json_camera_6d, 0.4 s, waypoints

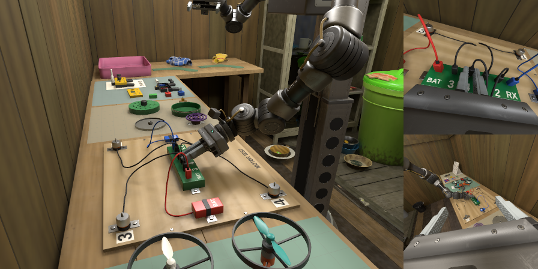R 5 -534 1196, -11 62 -77, -99 -10 6, 110. L -49 65 819, -85 52 -6, -31 -40 86, 12. Base. Camera 449, 0 -91 -41
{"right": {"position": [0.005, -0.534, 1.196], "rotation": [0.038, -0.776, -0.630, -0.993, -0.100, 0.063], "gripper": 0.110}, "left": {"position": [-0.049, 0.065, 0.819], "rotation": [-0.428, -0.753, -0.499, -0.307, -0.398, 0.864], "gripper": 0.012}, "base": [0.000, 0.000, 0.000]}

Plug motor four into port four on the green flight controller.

{"right": {"position": [0.005, -0.534, 1.195], "rotation": [0.038, -0.776, -0.630, -0.993, -0.099, 0.063], "gripper": 0.110}, "left": {"position": [-0.048, 0.074, 0.823], "rotation": [-0.436, -0.752, -0.494, -0.301, -0.395, 0.868], "gripper": 0.000}, "base": [0.000, 0.000, 0.000]}
